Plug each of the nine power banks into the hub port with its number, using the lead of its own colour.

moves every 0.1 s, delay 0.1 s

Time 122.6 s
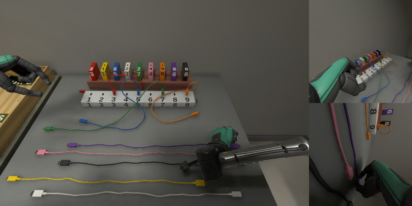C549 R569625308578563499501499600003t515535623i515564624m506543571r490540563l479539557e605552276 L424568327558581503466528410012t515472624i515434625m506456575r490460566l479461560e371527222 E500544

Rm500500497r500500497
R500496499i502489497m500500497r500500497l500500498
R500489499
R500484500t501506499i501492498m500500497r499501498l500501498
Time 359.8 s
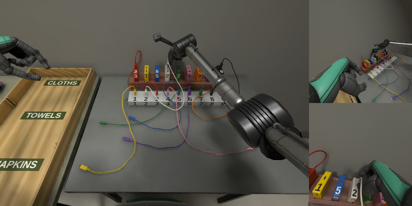C550 R520608406476595518528489596000t510538623i520558626m507545563r490543556l478542551e556568294 L423562333558582503465528411013t515473624i515433626m506456574r490460566l478461560e389578243 E500548

hold
hold
hold
hold
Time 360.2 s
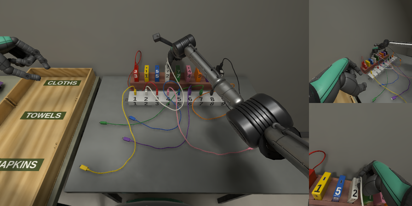C550 R520608406476595518528489595000t509538623i520558626m507545563r490543556l478542551e556568294 L424562333558582503465528411013t515473624i515433626m506456574r490460566l478461560e389578243 E500548

hold
hold
hold
hold
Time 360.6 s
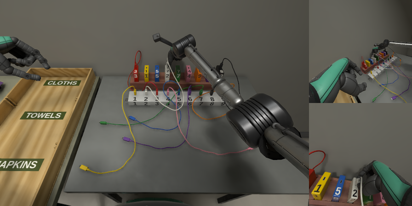C550 R520608406476595518528489595000t509538623i520558626m507545563r490543556l478542551e556568294 L424562333558582503465528411013t515473624i515433626m506456574r490460566l478461560e389578243 E500548

hold
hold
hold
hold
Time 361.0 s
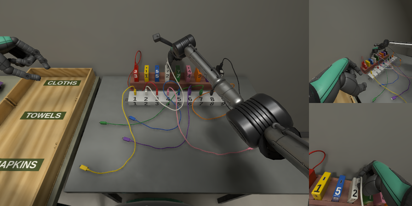C550 R520608406476595518528489595000t509538623i520558626m507545563r490543556l478542551e556568294 L424562333558582503465528411013t515473624i515433626m506456574r490460566l478461560e389578243 E500548

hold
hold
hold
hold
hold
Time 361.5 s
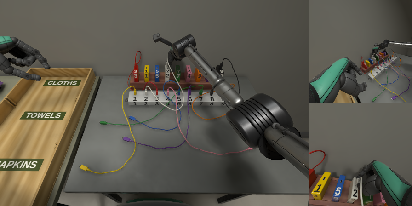C550 R520608406476595518528489595000t509538623i520558626m507545563r490543556l478542551e556568294 L424562333558582503465528411013t515473624i515433626m506456574r490460566l478461560e389578243 E500548

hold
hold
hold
R500499500
R500497500t508522491i500476489
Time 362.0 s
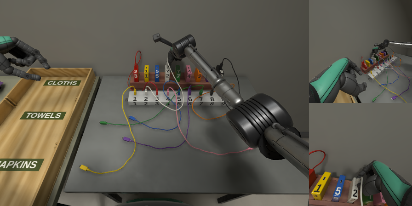C550 R520608406476595518528489595000t509538623i520558626m507545563r490543556l478542551e556568294 L424562333558582503465528411013t515473624i515433626m506456574r490460566l478461560e389578243 E500548

R500496499502502500500t508520493i499478491
R499495498505504501500t507513496i499485494
R498496497508507501500t508510497i499488495
R497497497510509501500t508511497e505513492
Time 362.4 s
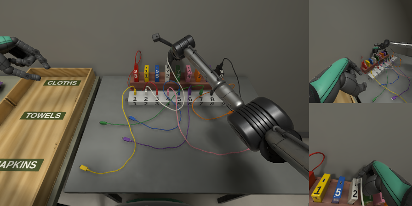C550 R520607405476594523532485594000t508537623i519558626m507545563r490543556l478542551e557570293 L424562333558582503465528410013t515473624i515433626m506456574r490460566l478461560e389578243 E500548

R496499496511510501500t508514496i501486495
R496500496511509501500t506513496i501487496
R497499497509508501500
R497499498507506500500
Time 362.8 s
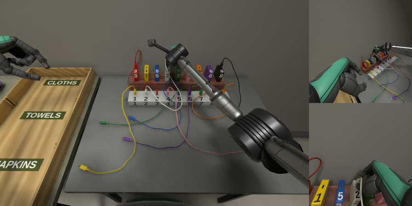C550 R518606405480589541546471584001t511535624i516558626m507545563r490543556l478542551e558576288 L423562333558582503465528410013t515473624i515433626m506456574r490460566l478461560e389578243 E500548

R498500498504504500500
hold
R500500500
hold
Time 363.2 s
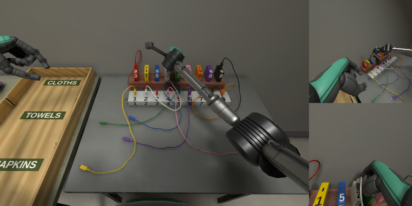C550 R518606404482587545549468581002t511535624i516558626m507545562r490543556l478542551e557577288 L423562333558582503465528410013t515473624i515433626m506456574r490460566l478461560e389578243 E500548

hold
hold
R501499500499496500500
R502499501497492499500
R504500502495488499500
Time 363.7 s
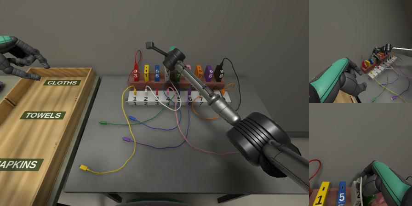C550 R518606405480588543546469583002t511535624i516559626m507545562r490543556l478542551e558577288 L424562333558582503465528410013t515473624i515433626m506456574r490460566l478461560e389578243 E500548

R504500502494486498500
R504499502494485498500t505515496i503486495
R503499502494485499500t505514496i502487495
R503499502495487499500t505515496i502486495
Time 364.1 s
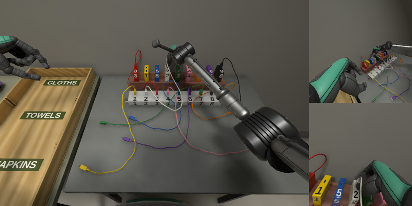C550 R519606405474592530525476594002t511535624i517558626m507545562r490543556l478542551e563573290 L423562333558582503465528410013t515473624i515433626m506456574r490460566l478461560e389578243 E500548

R503499501496490499500
Rt505514496i502487496
hold
hold
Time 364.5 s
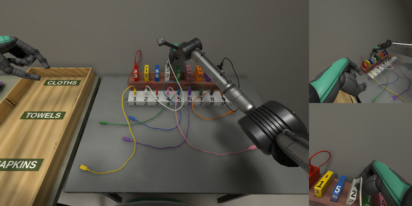C550 R520606405473593524516480597002t512535625i516558626m507545562r490543556l478542551e564571291 L423562333558582503465528410013t515473624i515433626m506456574r490460566l478461560e389578243 E500548

R500502500499500500500i502488496
R501503500498500500500t504513496
R501504500498500500500
R501504499i502489496
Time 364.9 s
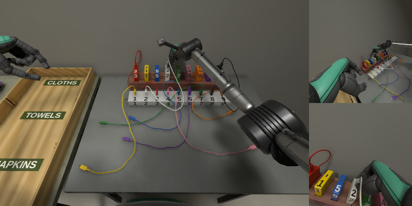C550 R520607405473594523516481597002t512535625i516559626m507545562r490543556l478542551e563571292 L424562333558582503465528410013t515473624i515433626m506456574r490460566l478461560e389578243 E500548

R500504498t504512496
R501503497499501500500t504512497
R501502499496501500500
R501502502492500499500t504514496i501487496
